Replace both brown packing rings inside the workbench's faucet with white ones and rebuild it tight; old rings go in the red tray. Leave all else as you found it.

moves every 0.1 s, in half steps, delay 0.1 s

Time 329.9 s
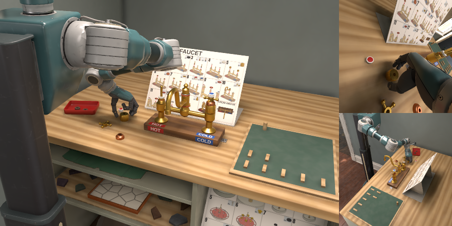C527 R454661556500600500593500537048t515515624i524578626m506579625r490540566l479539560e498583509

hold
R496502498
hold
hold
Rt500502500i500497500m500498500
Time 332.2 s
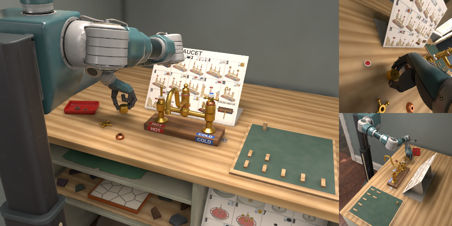C527 R455649555500600500593500537030t515523624i524568625m507568625r490540559l479540553e501577509

R544418481t501518496
R557416478r499501499l500501499e559444472
R563418474e557422470
R567422473e560424460
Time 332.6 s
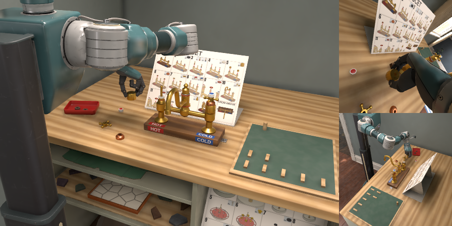C527 R465633552499600500593500537030t515523624i525568625m506568625r490541557l478542551e511569505

R569426471t502517496r500501499e562442450
R573430471
R576434470
R576442470
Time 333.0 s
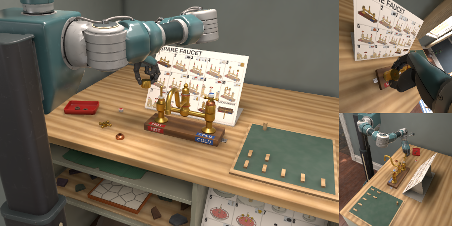C527 R483616545499600500593501537030t515523624i525568625m506568625r490542556l478542551e527554491

R563466474e542482440
R546496481e529490455
R523512488e515500475
R506514497e505510492
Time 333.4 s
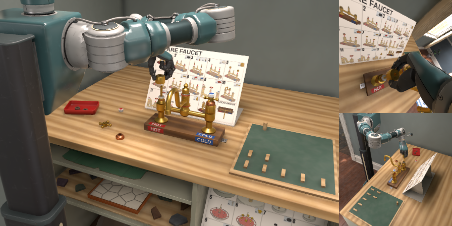C527 R494613541499600500593501537030t515523624i525568625m506568625r490542556l478542551e534551482

R498508500e502508498
Re500502500
hold
hold
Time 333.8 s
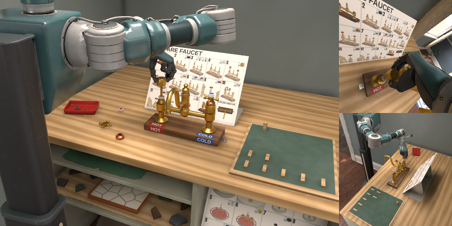C527 R494615541500600500593500537030t515523624i525568625m506568625r490542556l478542551e534552481

R496500498
R498502498
R498504498
R498506498
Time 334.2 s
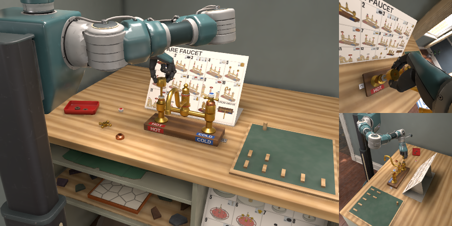C527 R495615541500600500593500537030t515523624i525568625m506568625r490542556l478542551e534552481

R498508498t503518496i498491498
R498508498
R496508498
R496510498
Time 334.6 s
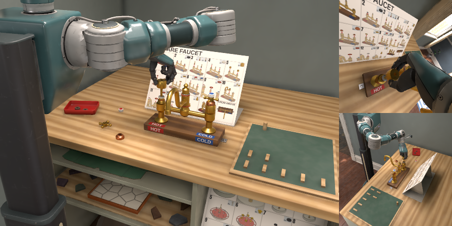C527 R495618541500600500593500537030t516523624i524568625m506568625r490542556l478542551e534554481

R496510498
R498508498
R498508500
R496508500
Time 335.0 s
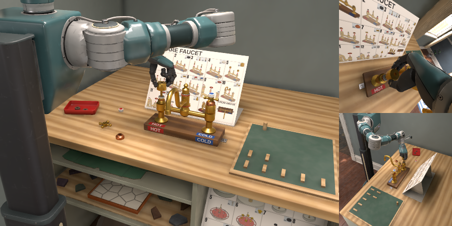C527 R495620541500600500593500537030t516523624i524568626m506568625r490542556l478542551e534555481

R496510498
R496510498
R498510498
R498508498
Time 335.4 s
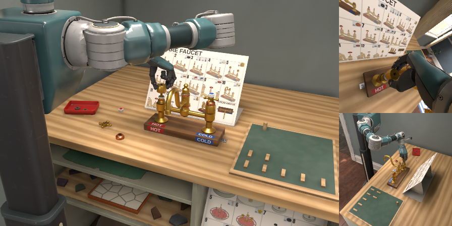C527 R495623541500600500593500537030t516523624i524568626m506568625r490542556l478542551e534556482

R498508498
R498508498t500517496
R496510498
R496510500
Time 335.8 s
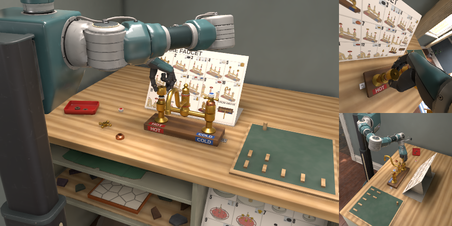C527 R495625540500600500593500537030t516523624i524568626m506568625r490542556l478542551e534557482

R496508500
R498508498
R498510498
R498510498
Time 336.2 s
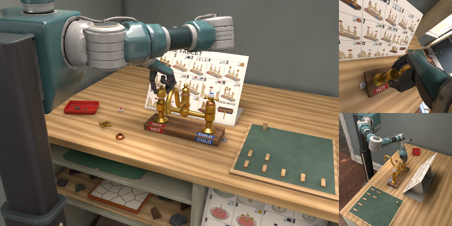C527 R495627541500600500593500537030t515523624i524568625m506568625r490542556l478542551e534559482

R496508500
R496508500
R498508498
R498510498
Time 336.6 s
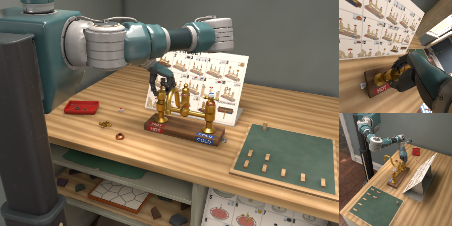C527 R495629541500600500593500537030t515523624i524568625m506568625r490542556l478542551e534560482

R498510498e500500500
R496508498e498496504
R496504498e500502500
R496504498e500502500
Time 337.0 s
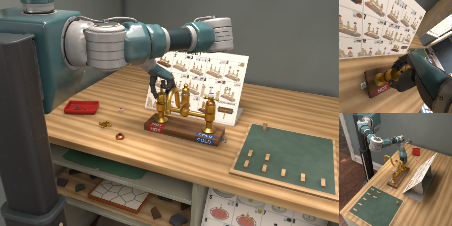C527 R495632541500600500593500537030t515523624i524568626m506568625r490542556l478542551e533560483

R498502498e500504498
R498498498e500498500
Re500498500
hold
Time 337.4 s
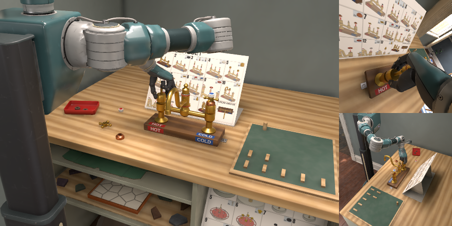C527 R495632541500600500593500537030t515523624i524568625m506568625r490542556l478542551e533560483

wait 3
Rt501517496m500494498
Rt501508498i499496499m500497499
Rt500499500i500501500m500501500
hold
Rt500499500i500502500m500502500
Rt500499500i500502500m500502500
Rt500497500i500503500m500503500
Rt500496500i500505500m500505500r500498503l500500502
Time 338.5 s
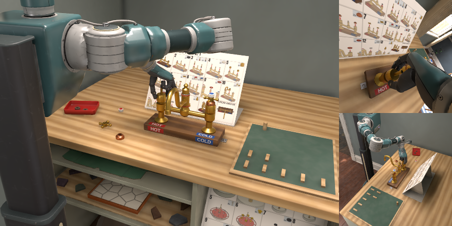C527 R495632541500600500593500537035t516520624i525570626m506570625r490542556l478542551e533560483

Rt499498500i499504500r500498506l501498505
Rr500498506l500499503
Rr500500503l501498505
R496500498500474500500t500501500r500500502l500499504
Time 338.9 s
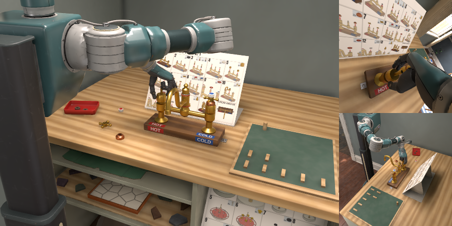C527 R495632541500600500593500537043t515517624i524575626m506575625r490540561l479541555e533560483

R496500498500434500500r500500502l501499503
R500498496500408500500r500500502l500500502e543486420
R500498496500400502500r500500502
R496498498502398502500r500500502l500500501
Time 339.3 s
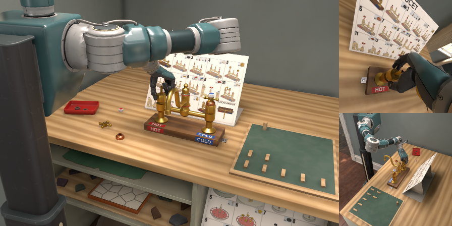C527 R495632541500600499565501576042t515518624i524575626m506575625r490540564l479539559e541558469

R496500500502398502500
R496498500502404500500
R498498500502418500500
R498498498500426502500e502462478
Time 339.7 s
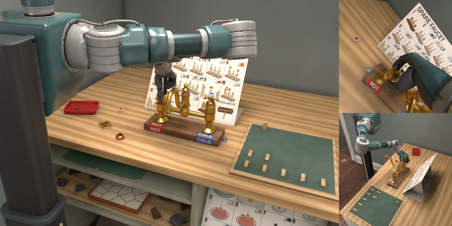C527 R495632540501600499499501600042t515518624i524575626m506575625r490540566l479539560e545556455

R498498500500434502500
R500494502502442502500
R498498500502444502500e500502500
R498498500502444500500e502526498
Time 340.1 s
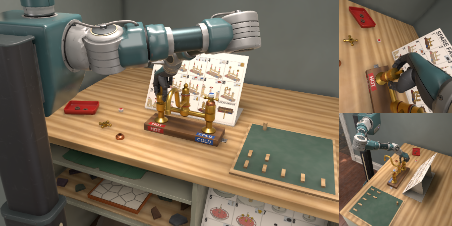C527 R495632540500600499454501589042t515518624i524575626m506575625r490540566l479539560e545551455

R498500498500438500500
R496500498500432502500
R494496499500426502500
R494498497500416500500
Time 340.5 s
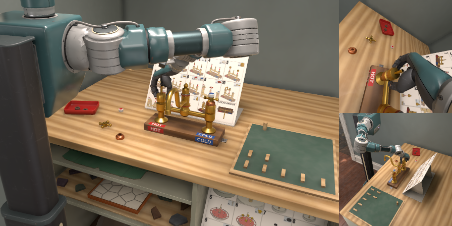C527 R495632541500600500419500558042t515518624i524575626m506575625r490540566l479539560e544557459

R496498498500404500500
R498500500500398502500e470516579
R498498500500398502500
R496498500500398500500
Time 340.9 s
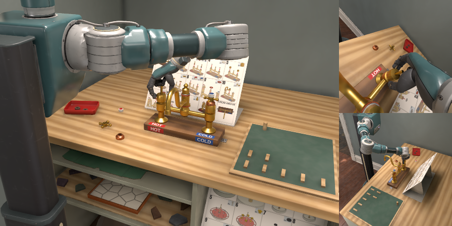C527 R495632541500600500400500492042t515518624i524575626m506575625r490540566l479539560e538561474

R498500498500398498500e453504582
R498500498500398498500
R500498498500398498500e450498571
R500498498498396498500
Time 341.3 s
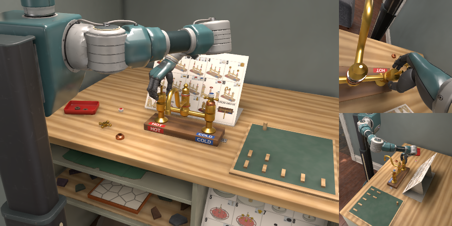C527 R494632541499600501426500433042t515518624i524575626m506575625r490540566l479539560e531561486

R500498498498406498500e459492548
R498498500500444498500
R500498498500480496500
hold
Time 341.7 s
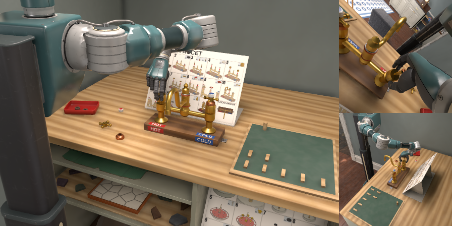C527 R494632541499600500479500402042t515518624i524575626m506575625r490540566l479539560e524560495

hold
Rt500504500i500496500m500497500
Rt500505500i500494500m500495500
Rt500505500i500494500
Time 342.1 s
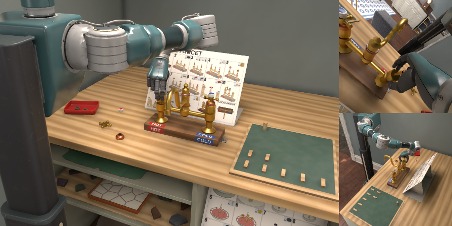C527 R495632541500600500479500402038t515520625i524573626m506574625r490540566l479539560e524560495

Rt500500499i500494500m500495500
Rt500499500i500494500m500498500
Rt500503500i500499500m500499500
Rt501511499i500497499m500498499r500500499l500500499
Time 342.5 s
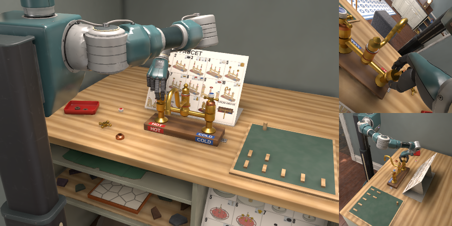C527 R495632540500600500479500402034t515520624i524568626m506570625r490540566l479539560e524560495

Rt501517497i499495498m500495498r500500497l501500497
R496500500500510500500t501516496i499493498m500494498
R496500498500550500500t501517496i499491498m500492498r500500497
R496500496502588500500m499491498r500500497l501500498e534506461
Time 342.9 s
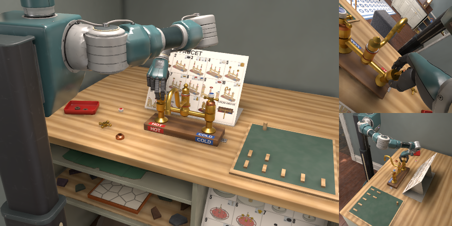C527 R495632541500600500473500404031t515523624i524568626m507570625r490540563l479539557e525561493

R496500496502606500500t501517496i498490498l500500498
R496500498500610500500t502518495m499491497r500500497l500500498
R496500500500610500500r500500497l500500498e548502427
R498502500500610498500l500501498
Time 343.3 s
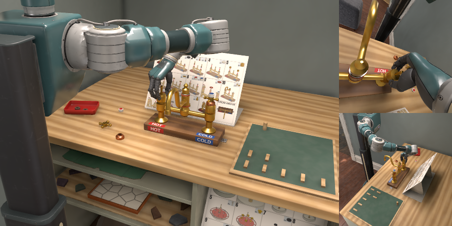C527 R495632540500600500413500451030t515523624i524567626m506569625r490540560l479539555e535561480

R498502500502610498500
R498502500502608498500t502518496i499490497r500501498l500501498e539488412
R500502500502600500500
R500502500502592498500
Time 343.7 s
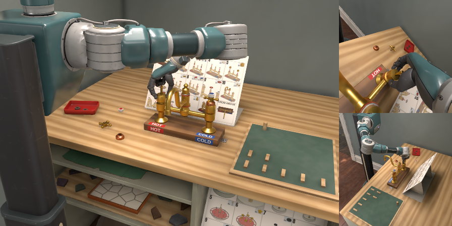C527 R494632540500600499404500528030t515523624i524567626m506569625r490540557l478541552e543559463

R500502498500582498500r499501499l500501499e511468457
R500502498500570498500
R500502498500560498500
R500502496502558498500r500502500e504502478
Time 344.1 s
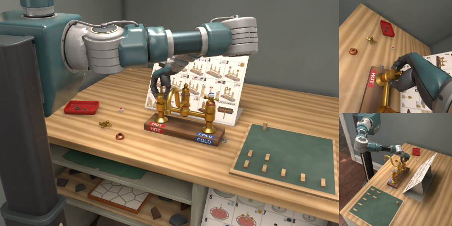C527 R494632541500600499434500575030t515524624i525568625m506569625r490541556l478542551e545553456

R500502496500560498500e506520479
R500502496500562498500e506536485
R500502498500562496500
R500502498500568496500
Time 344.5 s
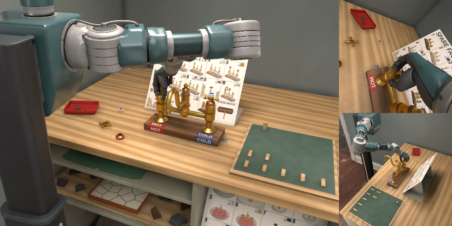C527 R494632541499600500472500596030t515524624i525568626m506570625r490543556l478542551e546558453

R500502498500580498500
R500502498500590498500
R500502498498600496500
R500502498498608496500e468516593
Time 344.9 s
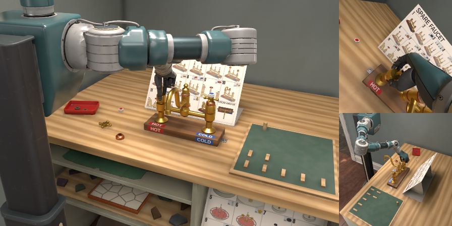C527 R494632541499600500531500595030t516524624i525568626m506570625r490543556l478542551e543563462

R500502498498610498500
R502502496498610498500
R500502496498612498500e449526587
R500502496496612498500t499518495i497489497r500500499e447504583
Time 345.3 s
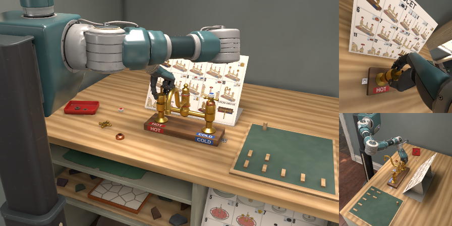C527 R494632541498600501585501552030t516524625i525568625m506569625r490543556l478542551e537566476

R500502496496610498500e445472579
R499502494496602496500e451454567
R499500494496566498500i499490498m501493498
Re486488517
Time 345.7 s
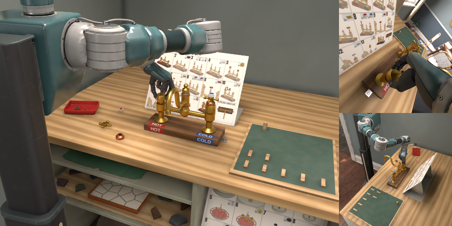C527 R495632541500600501595500470030t515523624i524567625m505569625r490543556l478542551e525561493

R499500494498504500500
hold
hold
R498498498500500500500
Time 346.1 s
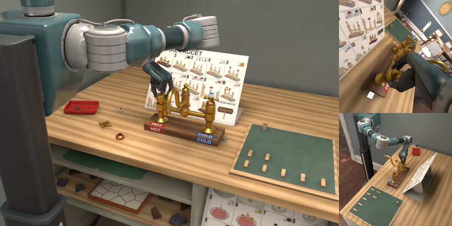C527 R495632541500600501594501465030t515523624i525566626m507568625r490543556l478542551e525561494

hold
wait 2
R498498498500500500500
hold
hold
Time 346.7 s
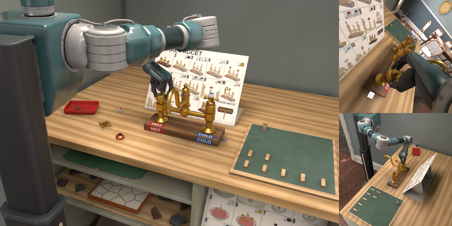C527 R495632541499600501593501464030t515523624i525566626m507569625r490543556l478542551e525561494

hold
Rt502518496i498492498m500494498
Rt501509498i499496499m500497499
Rt500499500i501500500m500500501
Ri500501500m500501500
Rt500499500i500502500m500502500
Rt500499500i499503500m500503500
R496500500t500498500i500504500m500504500
Rt500496500i500507500m500504500r500499502l500499501
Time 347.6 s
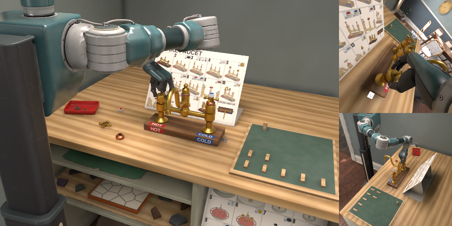C527 R495632541499600501593501464037t515519625i524570626m507572625r490543556l478542551e525561494

Rt500497500i500505500r500498506l501498505
Rt500500499i499503500m500502500r500499505l500499504
Rt500502500r500499503l500499503
R496498498498470500500r500498503l501498503e504476498
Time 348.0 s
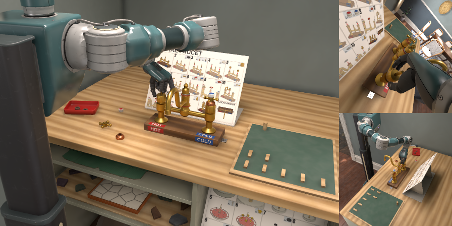C527 R495632541499600501593501464043t515517624i524575626m507575625r490541561l478540555e525561494

R498500496498430500500r500498503e516460482
R499500494500404500500r500499503l501499502
R499500494500396500500l500500501
R498498498500396500500r500501502l500501501
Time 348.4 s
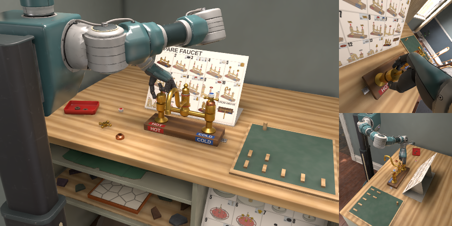C527 R495632541500600500597501526042t515518625i524575626m507575625r490539564l479538558e530554487

R496498500500396500500
R496500498500396502500l500501501e547488412
R496500498502396502500
R496498498502396502500
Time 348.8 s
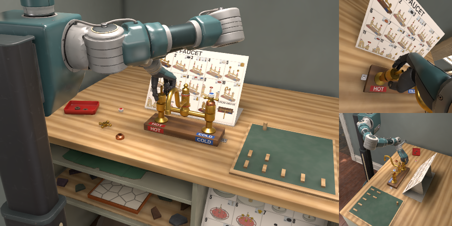C527 R495632540500600499559501581042t515518625i524575626m507575625r490540566l479539559e538552475

R498498498500396502500e527492418
R500498500500408502500
R500498502502424502500e508480465
R498498500502436502500
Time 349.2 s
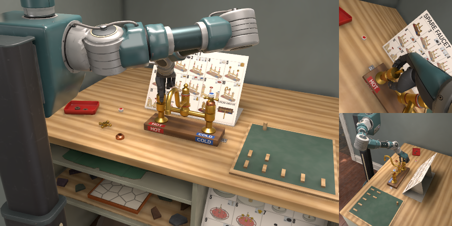C527 R495633540501600499486501599042t515518625i524575626m507575625r490540566l479539559e544549458

R498498500500442502500
R500498500500446502500
R500498502502450500500e500500502
R498500500502452500500e507532495
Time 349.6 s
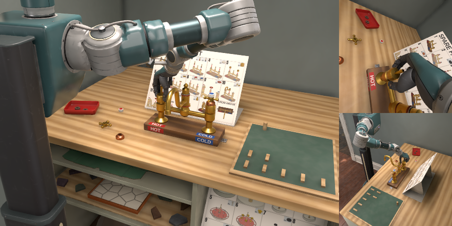C527 R495632541500600500448500586042t515518625i524575626m507575625r490540566l479539559e543545458

R496500496500452500500e509550491
R496500496500442500500
R496500498500428502500
R494498499500418502500
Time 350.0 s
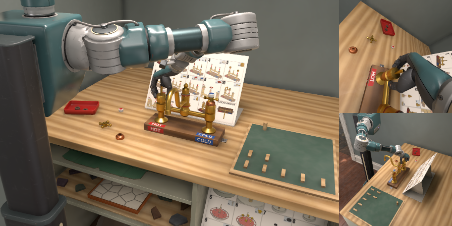C527 R495633540501600500417501556042t515518625i524575626m507576625r490540566l479539559e544554459

R494498499500406502500
R496498500500398502500
R498498500500396500500e465514581
R498498498500396500500
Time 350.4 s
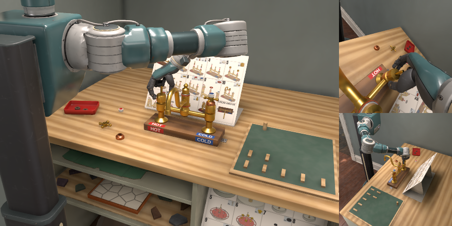C527 R495632541500600500400500498042t515519625i524575626m507576625r490540566l479539559e541559469

R498498498500394500500e451500587
R498500498500394498500
R498500500500396498500
R500500498498396498500e449500565
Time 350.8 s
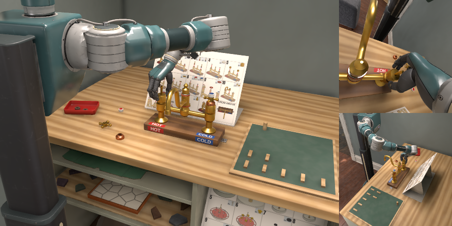C527 R494632541499600501437500422042t515519625i524575626m507576625r490540566l479539559e529560489

R500498498500394498500
R500498500500394496500e459482542
R500498500500396496500
R500498500500408498500
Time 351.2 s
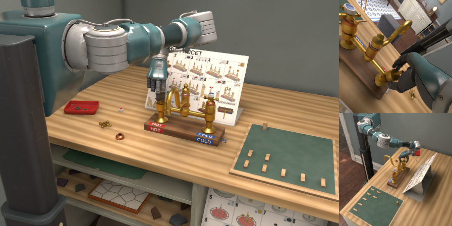C527 R494632541499600500509500400042t515519625i524575626m507576625r490540566l479539559e521557498

R500500498500446498500
hold
hold
hold
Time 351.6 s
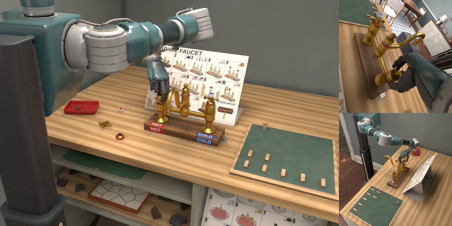C527 R495632541499600500532500405042t515519625i524575626m507576625r490540566l479539559e520556499

Rt500504500i500495500m500496500
Rt500505500i500494500m500495500
Rt500505500i500494500m500495500
Rt500500499i500494500m500495500
Rt500499500i500494500m500495500
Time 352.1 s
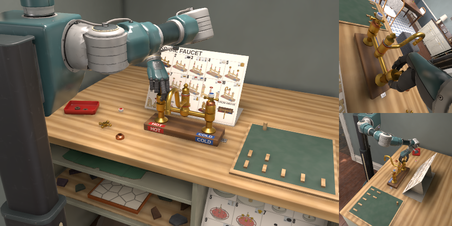C527 R495632541500600500532500405034t515521625i524569626m507571625r490540566l479539559e520556499

Rt500503499i500498499m500499499
Rt501512498i499497498m500497498r500500499l500500499
Rt502519496i499495498m499495498r500500497l501500497
R496498498500512500500t502520496i499492498m499493498
